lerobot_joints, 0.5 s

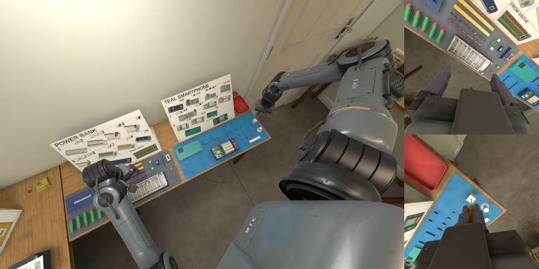R joints -8 90 -47 84 -36 5 152, 220 -651 96, 0 0 -100, -91 -41 0, 13. L joints 17 -7 -16 94 -6 -112 23, 495 87 221, 0 0 -100, 0 -100 0, 94. Torso joints 593. Base. Head -52 66. Camera 197 -47 901, 25 -32 -91, -79 -62 0
{"right_j1.pos": -7.8, "right_j2.pos": 90.0, "right_j3.pos": -46.6, "right_j4.pos": 84.1, "right_j5.pos": -35.7, "right_j6.pos": 4.8, "right_j7.pos": 152.3, "right_grip.pos": 14, "left_j1.pos": 16.9, "left_j2.pos": -7.4, "left_j3.pos": -15.9, "left_j4.pos": 93.8, "left_j5.pos": -5.8, "left_j6.pos": -112.3, "left_j7.pos": 22.8, "left_grip.pos": 100, "t1.pos": 593.5, "forward.pos": 0.0, "left.pos": 0.0, "turn_left.pos": 0.0, "pan.pos": -51.9, "tilt.pos": 66.0}

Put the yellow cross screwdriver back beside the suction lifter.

{"right_j1.pos": -7.6, "right_j2.pos": 89.1, "right_j3.pos": -46.4, "right_j4.pos": 83.5, "right_j5.pos": -36.1, "right_j6.pos": 4.5, "right_j7.pos": 151.8, "right_grip.pos": 9, "left_j1.pos": 16.9, "left_j2.pos": -7.4, "left_j3.pos": -15.9, "left_j4.pos": 93.8, "left_j5.pos": -5.8, "left_j6.pos": -112.3, "left_j7.pos": 22.8, "left_grip.pos": 100, "t1.pos": 593.6, "forward.pos": 0.0, "left.pos": -0.1, "turn_left.pos": 0.0, "pan.pos": -51.9, "tilt.pos": 66.0}
